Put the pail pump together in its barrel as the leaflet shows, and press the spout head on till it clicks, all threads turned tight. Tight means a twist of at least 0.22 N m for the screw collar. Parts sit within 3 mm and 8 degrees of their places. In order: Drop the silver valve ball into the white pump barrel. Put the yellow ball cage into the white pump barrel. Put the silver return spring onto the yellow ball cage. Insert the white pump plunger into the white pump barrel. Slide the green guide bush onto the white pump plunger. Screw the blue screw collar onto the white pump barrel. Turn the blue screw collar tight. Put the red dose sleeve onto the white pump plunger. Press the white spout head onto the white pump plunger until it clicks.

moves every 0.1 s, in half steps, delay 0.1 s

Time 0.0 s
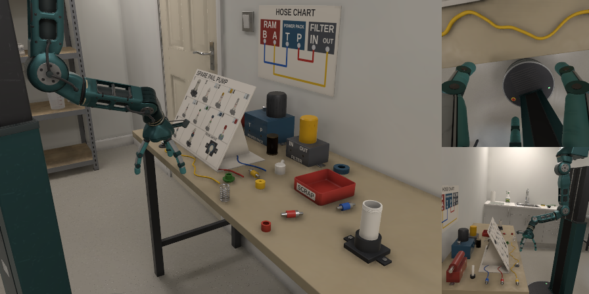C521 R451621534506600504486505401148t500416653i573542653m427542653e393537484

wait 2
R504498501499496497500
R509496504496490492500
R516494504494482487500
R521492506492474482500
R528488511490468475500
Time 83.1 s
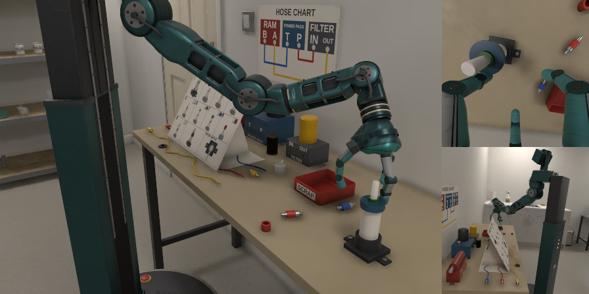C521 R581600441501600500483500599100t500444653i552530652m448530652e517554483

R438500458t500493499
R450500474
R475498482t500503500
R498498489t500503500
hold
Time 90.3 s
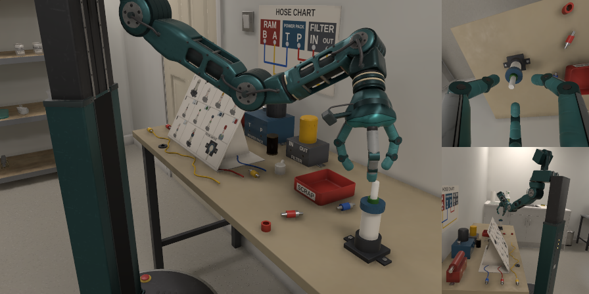C521 R569580431511599492522505597065t500459652i536521652m465520652e513557480

R416530539482496478500
R408546544480496475500
R406558545477496474500
R408564544476496472500
R411568542476496475500
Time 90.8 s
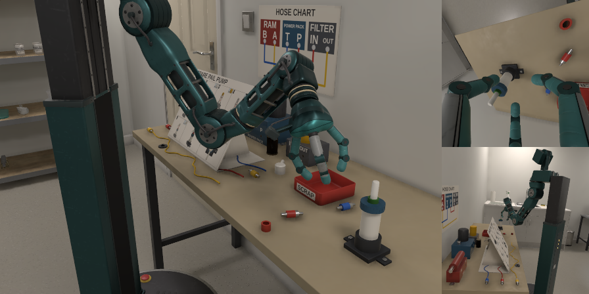C521 R548590441533591475521518596065t500459652i536521652m465520652e482585496

R414570543481496481500
R417572541489496493500
R422568538493496500500
R431562532495496503500
R447548525498498504500
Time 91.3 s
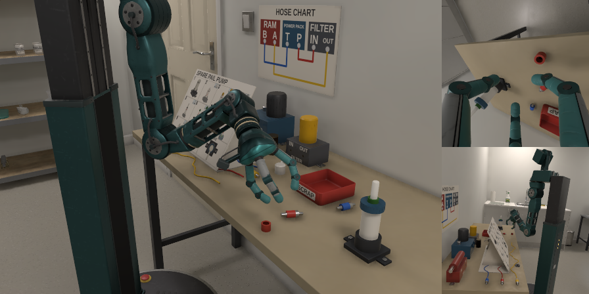C521 R526608451544583465520529594065t500459652i536521652m465520652e447592512

R465532516
R482518509
R493508504
hold
hold
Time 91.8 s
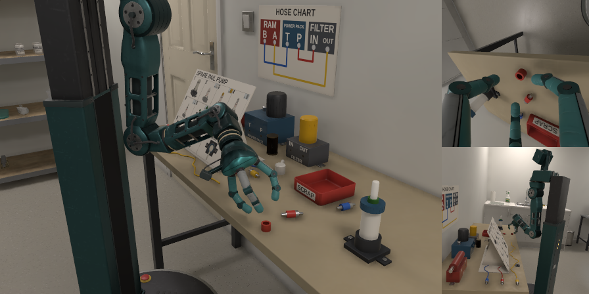C521 R520614454542584465519529594065t500459652i536521652m465520652e441591515

hold
hold
R502506496506500510500t500504500i496498500m504498500
R508512493513500518500
R511514491520500525500t500504500i496498500
R513516490524500528500t500504500i496498500m504498500
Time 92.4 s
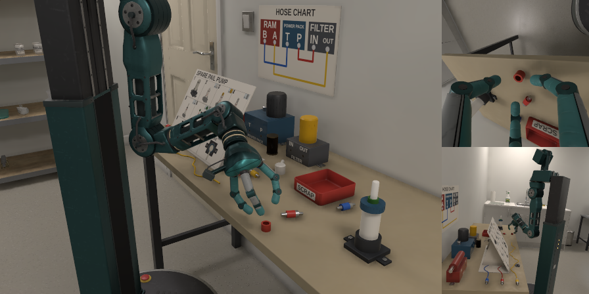C521 R521616453533590472516524596057t500463652i532519652m468518652e449592512

R513516490525500529500t500504500i496498500
R511516491525500529500t500504500i496498500m503498500
R509516492525500529500t500504500i496498500m503498500
R509518492524500528500t500504500i496498500m503498500
R508520493519500524500t500504500i496498500m503498500
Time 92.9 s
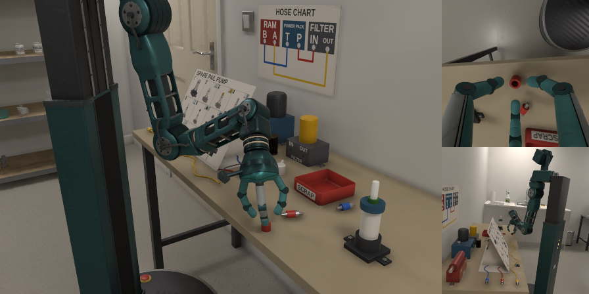C521 R523621451508599493512506599046t500469652i527516652m472516652e467590502

R507520496515500517500t500504500i496498500m503498500
R503520498t500504500i496498500m503498500
R500518500502500503500t500504500i496498500m503498500
R498512501t500504500i496498500m503498500
Rt500504500i496498500m503498500
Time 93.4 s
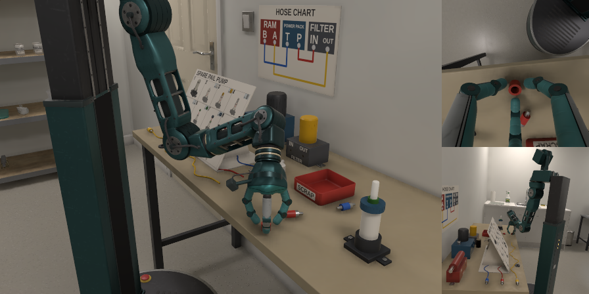C521 R523626451500600500512500599034t500475652i522513652m477513652e471589499

Rt500504500i496498500m503498500
Rt500504500i496498500m503498500
Rt500504500i496498500m503498500
Rt500504501i496498500m503498501
Rt500504501i496498500m503498501
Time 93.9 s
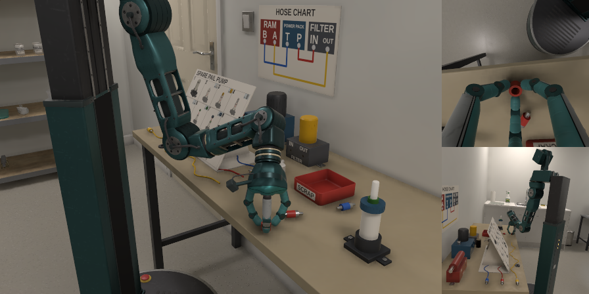C521 R523626451500600500512500599023t500481652i517510652m481511652e471589499

R500492500t500504500i496497500m504498500
R502478499t500501500i499500500m502499500
R510456494t500504498i495497498m505497498
R525434487500498500500t500507497i491495495m509495496
R544422480500496500500t500510495i488493493m512493494
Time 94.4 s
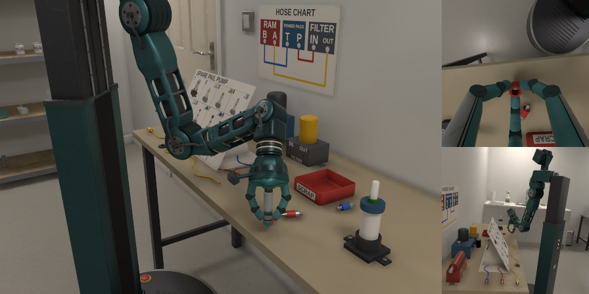C521 R526617450500600500511500599019t500483653i515509653m483510653e476587497

R562424472500494500500
R572428468
R574430467500496500500t500508496
R574430467500496500500
R574430464500494500500
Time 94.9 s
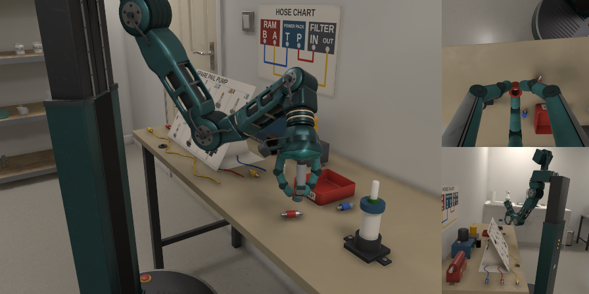C521 R543598442500600500507500600018t500484652i514508652m483510653e496576486

R577432465
R579436464499496498500
R582440462499496498500
R582446462499496498500
R579458464499496498500
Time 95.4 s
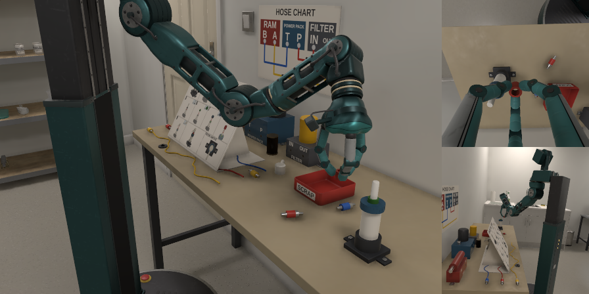C521 R564582433499600500503500600018t500484652i514508652m483510653e514555478

R571474467499496498500
R553492475
R529508487
R510516497
R502510499
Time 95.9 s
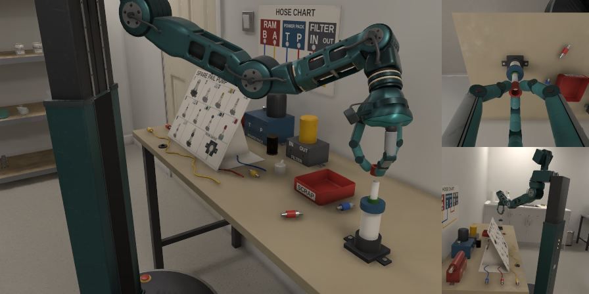C521 R576580427500600500502500600018t500484652i514508652m483510653e520542474

hold
hold
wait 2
R500508500
R500518500
R498528501
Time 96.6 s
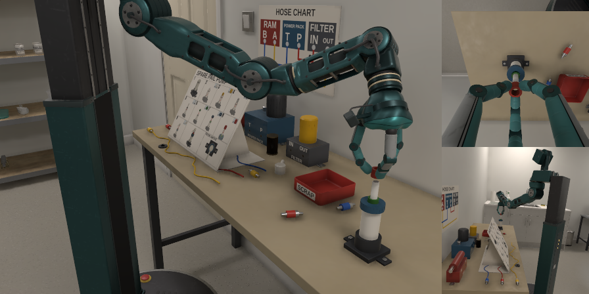C521 R576581427500600500502500600018t500484652i514508652m483510653e520543475

R500532500
R500536500
R500540500
R500534500
R500522500
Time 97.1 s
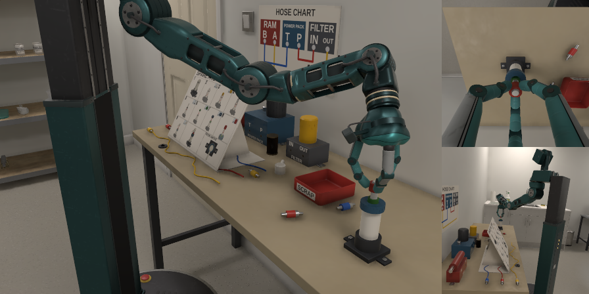C521 R576591427500600500502500600018t500484652i514508652m483510653e519546475

R500510500
hold
hold
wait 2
R500498500t500504498i495497497m506497497
Rt500499500i499500500m501500500
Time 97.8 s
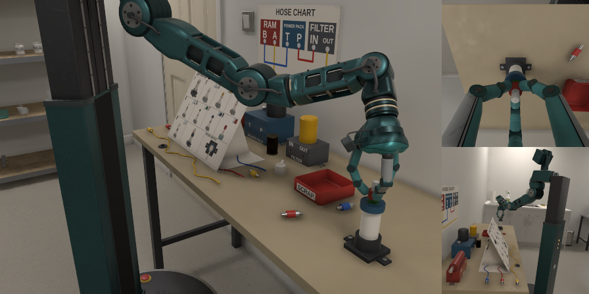C521 R576593427500600500502500600018t500484652i514508652m483510653e518546475

R500496500i501500500m499500500
R500494500t500499500i501501500m499501500
R500482500t500498500i502501500m498501500
R500466500500498500500t500497500i502501500m498501500
R498450504498494497500t500491500i508504500m493504500
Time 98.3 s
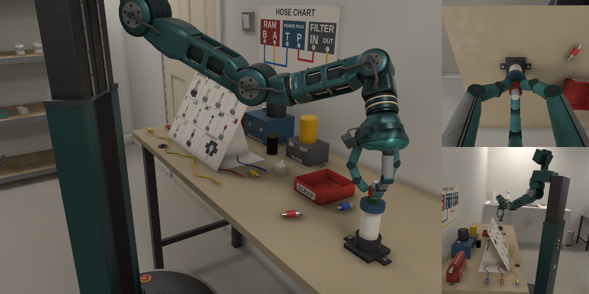C521 R576589427500600499501501600024t500481652i517510653m481511653e519545475

R494440513495488491500t500486500i512507500m489506500
R488446535492480484500t500483500i515509500m485508500
R481456558490476480500t500484500i515509500m486508500
R475470574488472479500m491505500
R473480579487470478500
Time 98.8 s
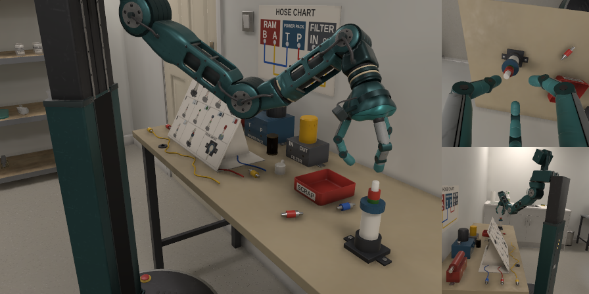C521 R573576437515599493484510598065t500459653i535520653m464521653e512559482

R472490582487470478500
R472498582485472479500
R472508585485472479500
R472514585484472477500
R472520582482472478500
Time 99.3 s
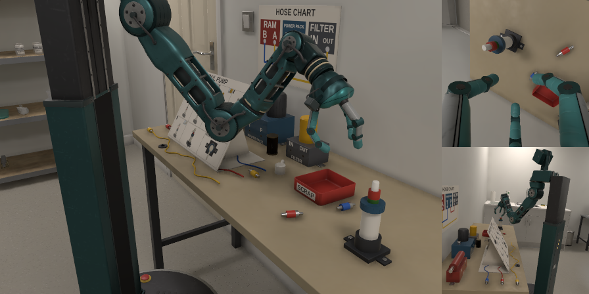C521 R566576459538592486464529589068t500458653i537521653m463521653e496578496

R474526581481474481500
R472534582483472484500
R472540585486470488500
R471548588487466494500
R471554592490464499500
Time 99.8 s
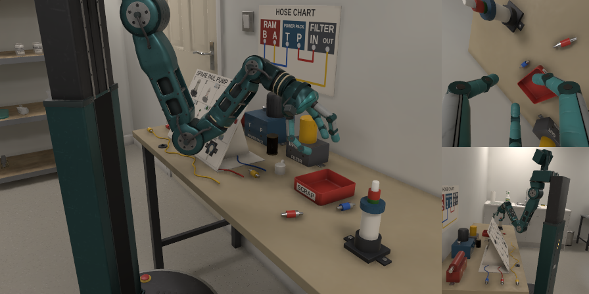C521 R559585481553583485447547571068t500458653i537521653m463521653e471590508

R470556593492464502500
R471558595494464501500
R471558592494464501500
R472556589495464503500
R475550583494468513500
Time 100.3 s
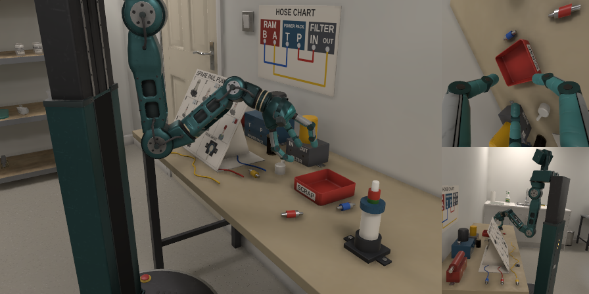C521 R551599505555584496427550547068t500458653i537521653m463521653e449592510

R478546576494470520500
R481542572494470525500
R480542571496472528500
R480540568496472528500
R482538562497474525500
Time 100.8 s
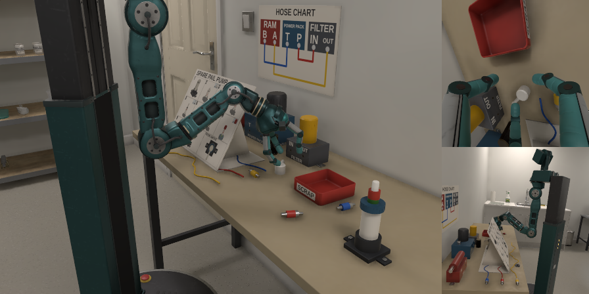C521 R545611524535593503409534523068t500458653i537521653m463521653e451592511

R487528548500480519500
R493518530500486512500
R498508515501492506500
hold
hold
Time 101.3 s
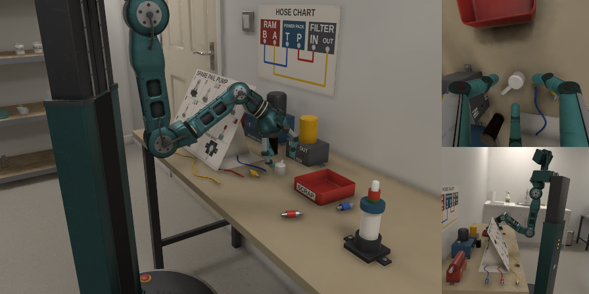C521 R542616532525597506404524512069t500458653i537521653m463521653e454592512

hold
hold
R503506501497500511500t500505500i496497500m505497500
R508514502495500519500
R514520503493500527500t500505500
R511524503493500530500t500505500i495497500m505497500
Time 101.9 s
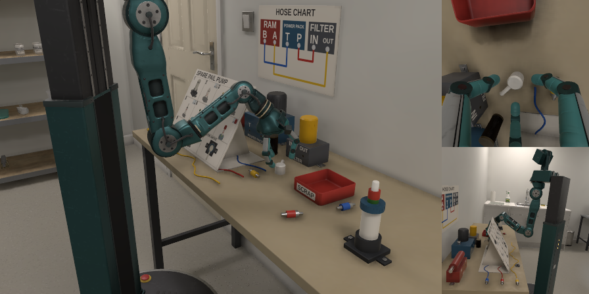C521 R543618532516599504402516512061t500462653i534520653m467519653e461592514

R508524502494500525500t500505500i495497500m505497500
R505524501496500516500t500505500m505497500
R503520501t500505500i495497500m505497500
R500516500t500505500i495497500m505497500
R500510500500500500500t500505500m505497500
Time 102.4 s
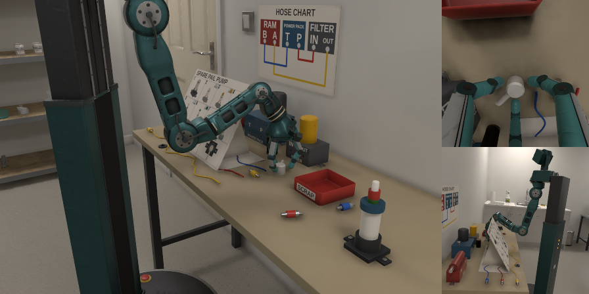C521 R544624533500600500401500511046t500469653i528516653m473515653e468590516

Rt500505500i495497500m506497500
Rt500505500i495497500m506497500
Rt500505500m506497499
Rt500505500i495497500m506497499
Rt500501500i499499500m502499499
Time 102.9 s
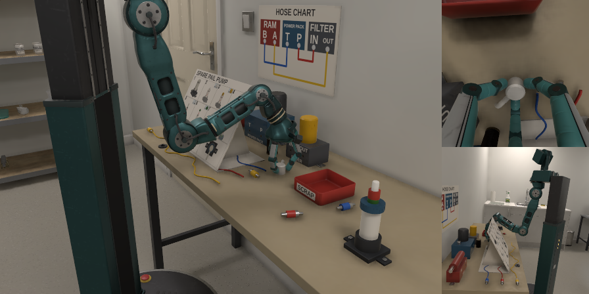C521 R544625533500600500401500511031t500476653i522512653m480511653e468590516

Rt500514494i482490491m519489490
Rt500527484i467481476m534480475
R500498500t500536476i458476463m543475462
R499484498t500533479i461477468m540477466
R501466495499502498500t500527484i467481476m534480474
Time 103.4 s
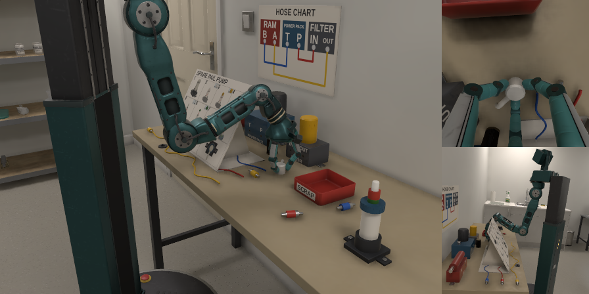C521 R544623532500600500401500511026t500478652i519511651m482510652e468590516

R506448475499508487500t500525486i470482479m531482477
R513440452497516476500
R517444431496520470500
R520452420495520468500t500527485i468481477m533481475
R522456412495520468500t500530482i464479473m537479471
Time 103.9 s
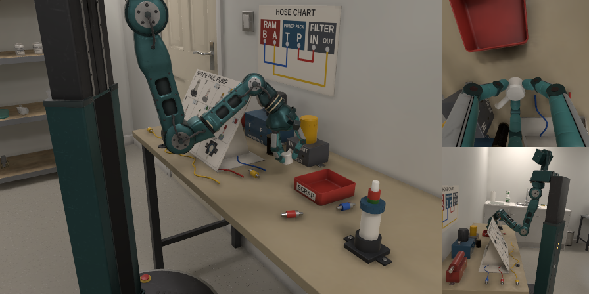C521 R548610519520598496405521524027t500478652i519511651m482510652e465591514

R523458411496520467500i465480474m536479472
R524458408496520467500t500527485i468482478m532481476
R524456408498520466500t500529484i466480475m535480473
R526454407500520465500t500532480i463478470m538478468
R526456405502520468500t500535477i460477465m541476463
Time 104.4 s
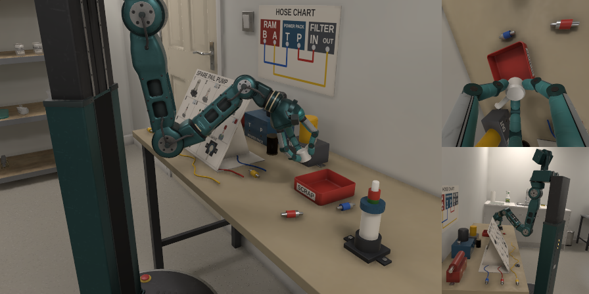C521 R556598495547588489421547539027t500478652i519511651m482510652e460592510

R528456404504520479500
R530454402505520492500t500533480i462478469m539477467
R533456403508520509500t500533479m539477466
R533458403513520522500t500530482i465479473m536479471
R533460403515520528500t500527485i468481477m533481475
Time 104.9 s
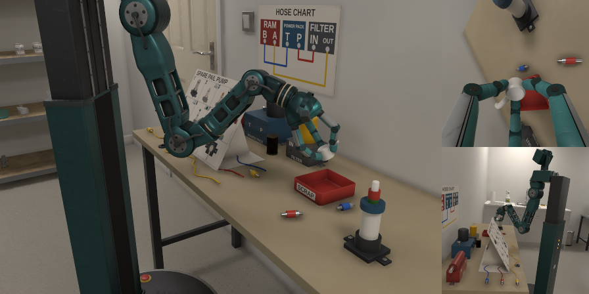C521 R564587470546588487430545556026t500478651i519511651m482510652e478588502

R530464402516520530500t500530482i465479473m536479471
R530468402516520530500t500533479i461477468m539477466
R530470402515520528500t500535478i460477466m541476464
R532474401513522529500
R533480403511522530500
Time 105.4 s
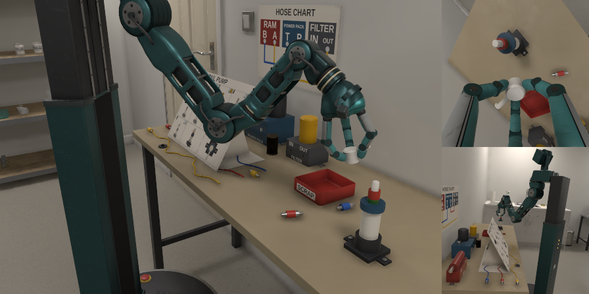C521 R571579444519598494434517573026t500478651i519511651m482510652e504568484

R531486411509518527500
R524494424509516523500
R515506451507512515500
R508516474502506508500
R503516493499502503500
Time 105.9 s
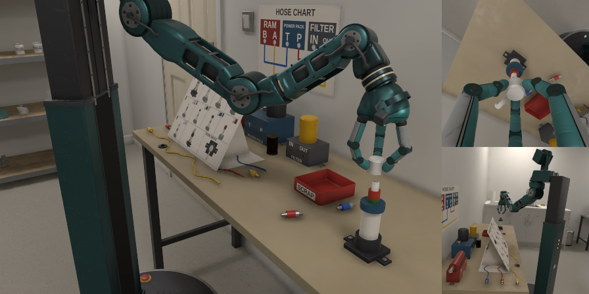C521 R576579428500600501442499581026t500478651i519511651m482510652e515550473

Rt500530482i465479473m536479471
Rt500525487i470482480m531481478
hold
hold
R502508499
R502516499
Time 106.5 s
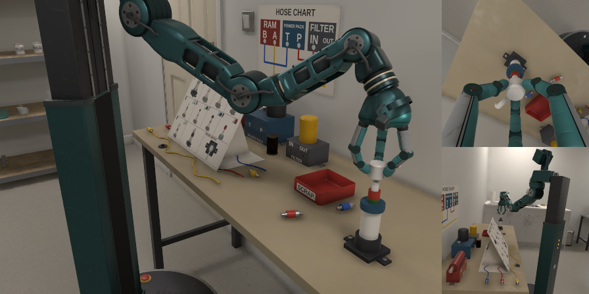C521 R576580428500600500442500582027t500478652i519511651m482510652e515550473

R502522499
R500524500
R500526500
R500530500t500527485i468481478m533480476
R501534502t500530482i465479473m536478471
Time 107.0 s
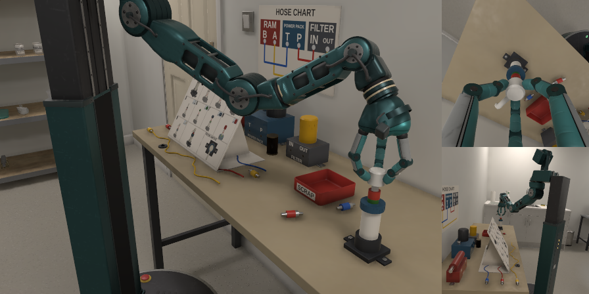C521 R576584428501600500442501581027t500478652i519511651m482510652e514552473

R501534502t500533479i462477469m539477466
R500534500t500535478i460477466m541476464
Rt500534478
hold
hold
hold
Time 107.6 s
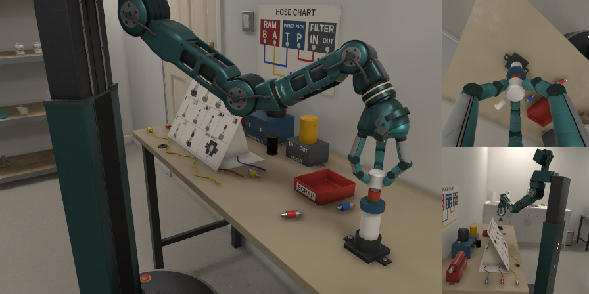C521 R576585428502600499442502581026t500478651i519511651m482510651e513552474

R501534502
R501536502
R500538500
R500538500
hold
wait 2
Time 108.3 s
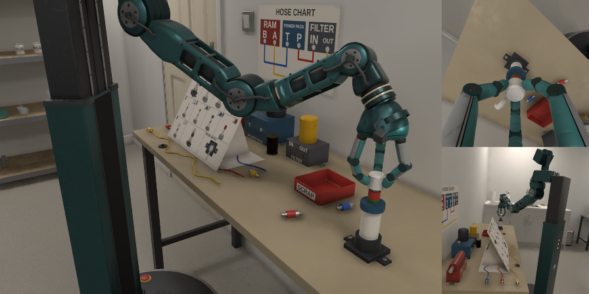C521 R576586428501600499442502581026t500478651i519511651m482510651e513553474

R501532502
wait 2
R500526500
R500518500
R500510500
R500502500
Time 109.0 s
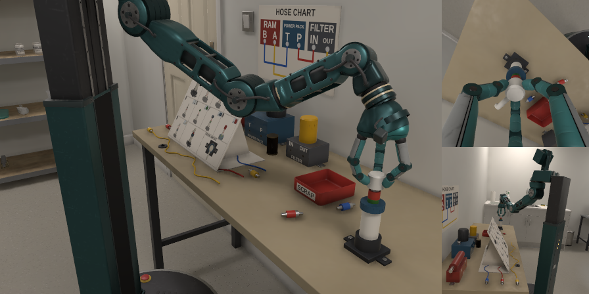C521 R576586428501600499442501582026t500478651i519511651m482510651e513553474

R500498500
R500492500
Rt500530483i465480473m536479471
Rt500525487i470483480m531482478
R501498502t500528484i466480475m535480473
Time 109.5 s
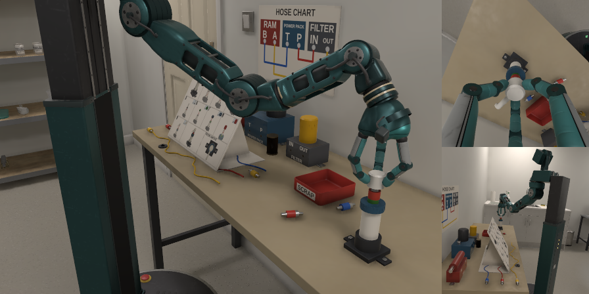C521 R576585428500600500442500582026t500478651i519511651m482510652e514552473

R501502502t500532481i463478470m538478468
Rt500535478i460477466m541476464
Rt500533480i462478469m539477467
Rt500527485i467481477m534481475
Rt500525487i470482480m531482478
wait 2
R500508500
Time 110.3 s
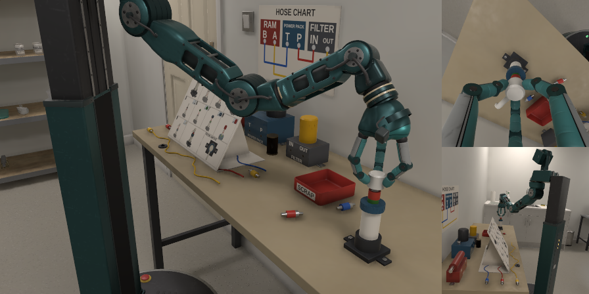C521 R577585428500600500442500582027t500478652i519511651m482510652e514552474

R500514500
R498518501
R500524500t500529484i466480475m535480473
Rt500532481i463478470m538478469
R500524500t500535478i460477466m541476464
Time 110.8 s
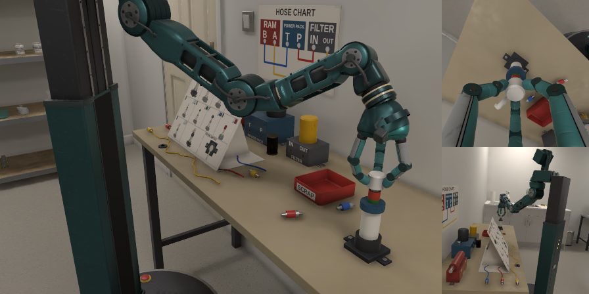C521 R576586428501600499442501582026t500478651i519511651m482510651e513552474

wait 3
R500518500
R500512500
R500506500
R500500500
R500496500
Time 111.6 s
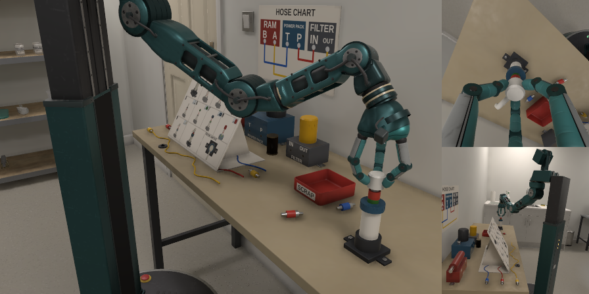C521 R576586428500600500442500582026t500478651i519511651m482510652e513553474

R500492500
Rt500530483i465480474m536479471
Rt500525487i470483480m531482478
R500498500t500529484i466480475m535480473
R500500500t500532481i463478470m538478468
R500502500t500535478i460477466m541476463
Rt500533480i462478469m539477467
Rt500528485i467481477m534481475
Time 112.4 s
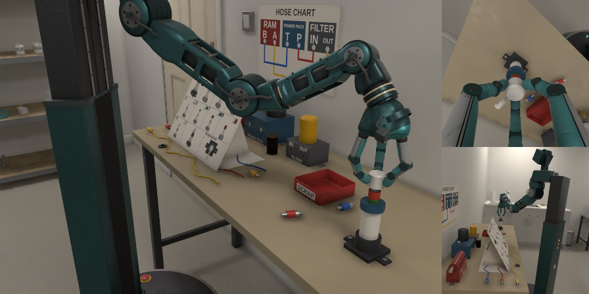C521 R577585428500600500442500582027t500478651i519511651m482510652e514552474

Rt500525487i470483480m531482478
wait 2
R498498501t500514494i483490492m517490491
R500496500t500501500i499500500m501500500
R504496491500506500500t500499500i501500500m499500500
R506494480500512500500t500499500i501501500m499500500
R511496468500524500500t500498499i501500499m499500499
